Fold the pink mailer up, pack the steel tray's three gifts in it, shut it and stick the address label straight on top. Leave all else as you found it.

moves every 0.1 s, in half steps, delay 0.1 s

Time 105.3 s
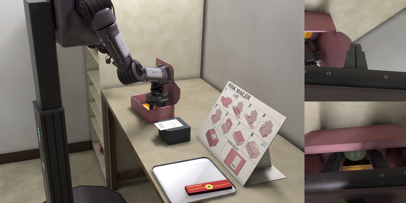C523 R507706688500600500411500454061e477621616 L477661757581559493539456581000e350607740

hold
R501500498
hold
hold
hold
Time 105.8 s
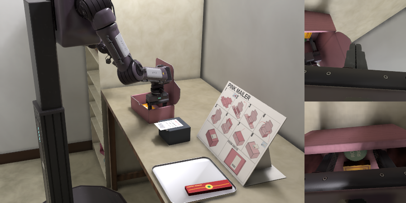C523 R507706689500600500411500454070e477621616 L477662758581559493539456581000e350607740

hold
hold
R501500496
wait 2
R499498498
hold
R499476498502500499500
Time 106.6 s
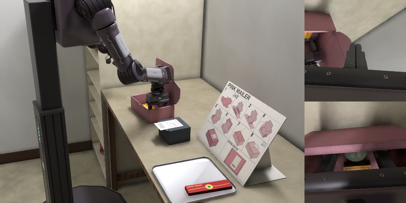C523 R507706688500600500411500454070e478621616 L477662758581559493539456581000e350607741

R498434499507500496500
R501404496516500488500
R502396492526500480500
R506404477528510481488
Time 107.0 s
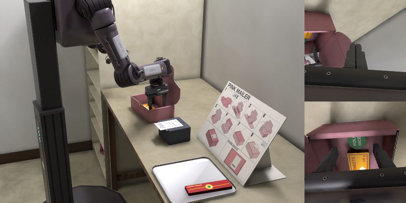C523 R508688688509599512412514455070e473622606 L477662758581559493539456581000e350607740

R517418455522524487500
R528434435514536495500
R534450422507544504500
R536462421502546507500e498496485
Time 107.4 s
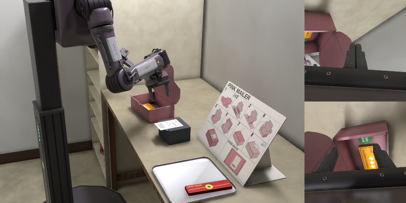C523 R513673675518596520404522481070e466623594 L477661757581559493539456581000e350607741

R529470431501538504500e571456447
R528474435501534504500e597432425
R527478424500536508500e578428426
R530476415502538509500e553426427
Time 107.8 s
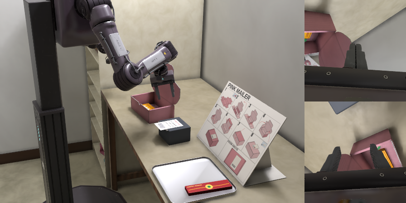C523 R519667660520597516402519508058e480611580 L477662758581559493539456581000e350607741

R530478405500538506500e538418421
R527484400500534506500e526408420
R527490402500530508500e518402426
R527494402500528508500e505412437
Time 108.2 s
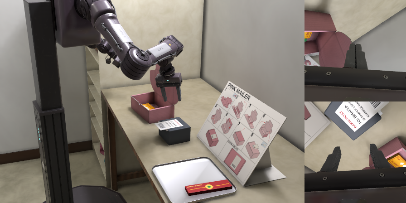C523 R526664639518598511407513534058e486591563 L477661757581559493539456581000e350607741

R527494400500528506500
R525494401500530506500
R525494401498530506500
R525494401498528506500
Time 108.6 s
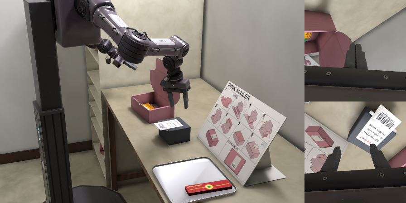C523 R532663617515599507416509554058e484574552 L477661757581559493539456581000e350607741

R525492401500528506500
R525492401500530508500
R527492400500530508500
R525494401498530506500
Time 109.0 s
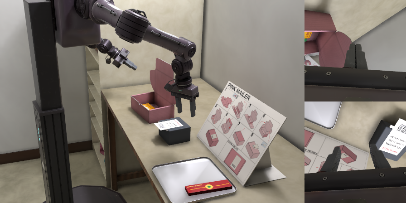C523 R539661595511599504430505571058e484555548 L477661757581559493539456581000e350607741

R523494401498528506500
R523492401500528506500
R525492401500530506500
R525492401498530506500
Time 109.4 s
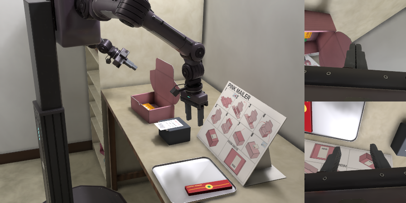C523 R545660573506600502448502585058e485546549 L477661757581559493539456581000e350607741

R525494401498528506500
R527492402498528506500
R526498404498528506500
R524508405499526504500
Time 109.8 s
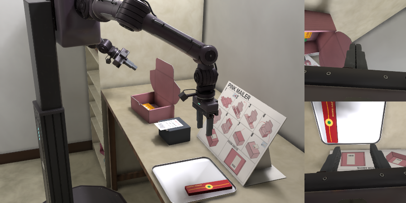C523 R552659551502600500467500595058e484555548 L477661757581559493539456581000e350607741

R515526415499518504500
R512546433
R512554449
R507534473
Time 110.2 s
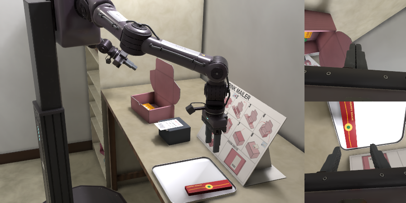C523 R555668535500600501476499597058e489574555 L477661757581559493539456581000e350607741

R502508492
hold
R496496499498500499500
hold
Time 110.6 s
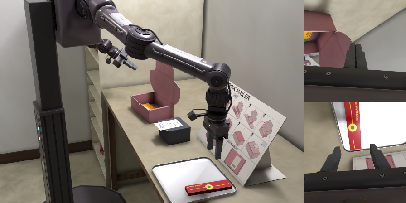C523 R555670534500600500475500597058e490575556 L477661757581559493539456581000e350607741

hold
hold
hold
R495496503
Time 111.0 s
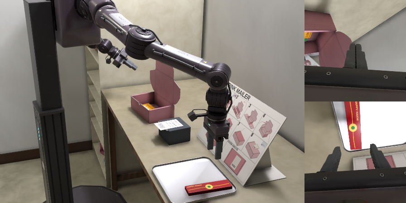C523 R556670534500600500475500597058e490575556 L477661757581559493539456581000e350607741

R495494505
hold
hold
hold
R496502501 L498504501
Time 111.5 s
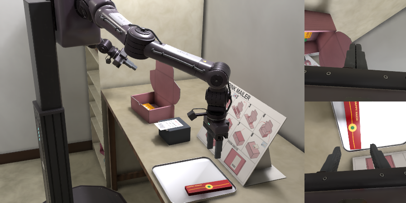C523 R555670535500600500475500597058e489575556 L477661757581559493539456581000e350607741

R496512501e503516503 L498514501e502516501
R498528501e503532503 L498528501e500532500
R497542503e503544505 L498544499e502542501
R498548501e504548507 L498550499e502542499
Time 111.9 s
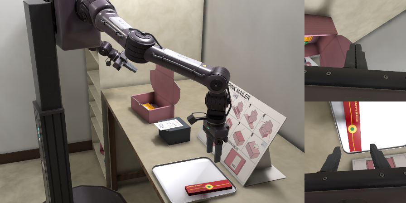C523 R555676535500600500475500597058e490581556 L477668757581559493539456581000e350612740

R496542501e505544505 L498544501e502540499
R498532501e502536501 L496534501e500538500
R496532499e502538501 L496534501e499538502
R496536499e501540502 L496540501e501540502
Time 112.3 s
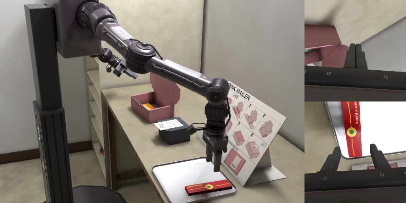C523 R555685535500600500475500597058e490590557 L477677757581559493539456581000e350621740

R496536501e502540501 L498538501e502540501
R498536501e502540501 L500536500e502540501
R498532501e500538500 L500532500e501540502
R498520501e499530496 L498522501e499534504
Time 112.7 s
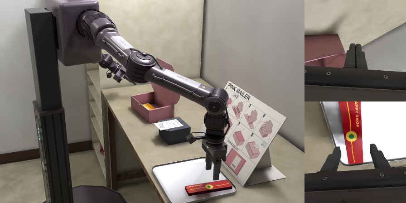C523 R555694535500600500475500597058e490598557 L477685757581559493539456581000e350630740

L496508501
hold
hold
hold
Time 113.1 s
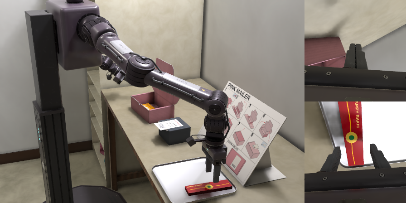C523 R555694535500600500475500597058e489600556 L477686757581559493539456581000e350631741

hold
R486530496
R477558492
R483556493
R494536498
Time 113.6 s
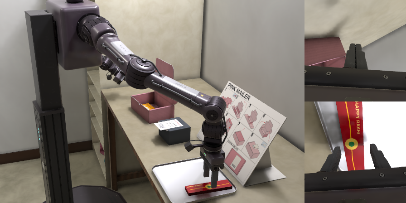C523 R553703533500600500475500597058e490604558 L477686757581559493539456581000e350631741

R498516501
hold
L498500501
R496498501500500500460
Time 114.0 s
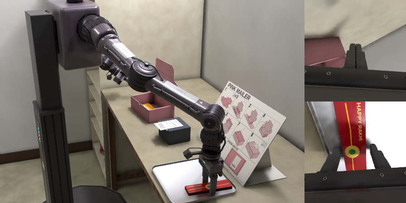C523 R553706533500600500475500597058e491606560 L477686757581559493539456581000e350631741

R498498501500500500460
R498498501500500500460
hold
R498498501500500500460
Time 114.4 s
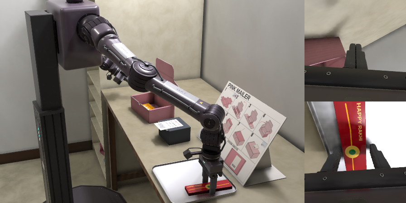C523 R553706533500600500475500597045e491606560 L477686757581559493539456581000e350632741

R498498501500500500490
R498496501500500500490
R498486501500500500490
R498476501
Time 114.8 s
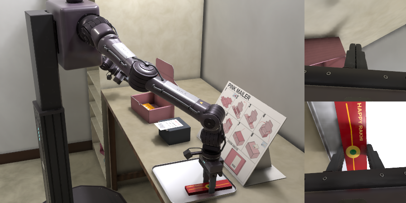C523 R553706533500600500475500597043e491605560 L477686757581559493539456581000e350632741

R496480501
R496488501
hold
hold
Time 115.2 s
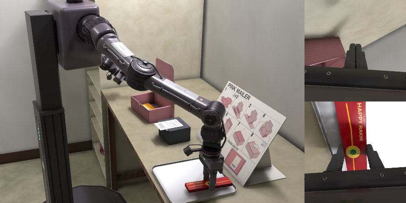C523 R553703533500600500475500597043e490604558 L477686757581559493539456581000e350632741

hold
hold
hold
R496492501 L498496501
R496482501e499484498 L498484501e500486500
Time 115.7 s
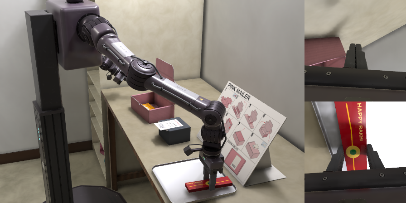C523 R553703533500600500475500597043e490604558 L477686757581559493539456581000e350632741

R496466501e502470501 L498468501e500470500
R498452501e500458500 L498454499e500460500
R498444501e497452495 L498446499e499456502
R498450501e499456498 L496452501e499458502
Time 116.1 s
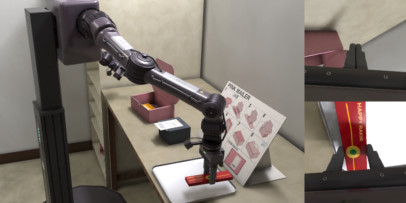C523 R553693533500600500475500597043e489595557 L477677757581559493539456581000e350623741

R496458501e501462502 L496462501e502462501
R495460503e501464502 L498462501e502462501
R498458501e501460502 L499460502e502460501
R498458501e501460502 L498458501e502460501
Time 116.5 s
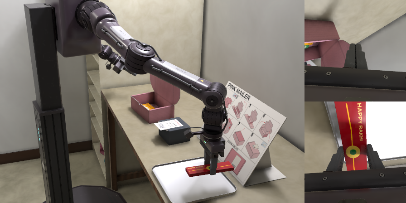C523 R553684533500600500475500597043e489586557 L477668757581559493539456581000e350614741

R498458501e501462502 L498460499e502460501
R496468501e504468507 L498470499e502462499
R496484501e506482508 L498486501e504478499
Le502494499
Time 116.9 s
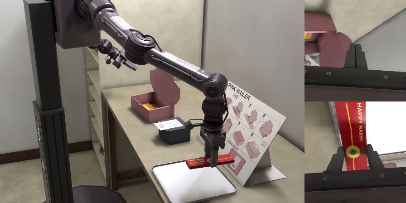C523 R553678533500600500475500597043e490580558 L477662757581559493539456581000e350608741

hold
hold
hold
R487504538
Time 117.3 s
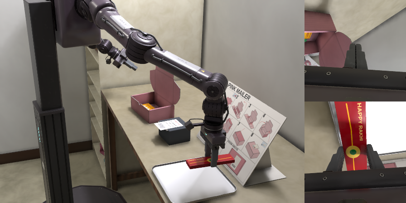C523 R553678533500600500475500597043e490579558 L477662757581559493539456581000e350607741

R477512577
R470510595499486496500
R471502600500470492500
R470500604502462492500
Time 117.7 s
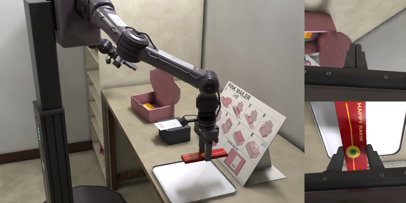C523 R548681552503600499465502594043e482574550 L477662757581559493539456581000e350607741

R471498604502462492500
R471496604502462492500
R470496604503460490500
R470496602501460490500
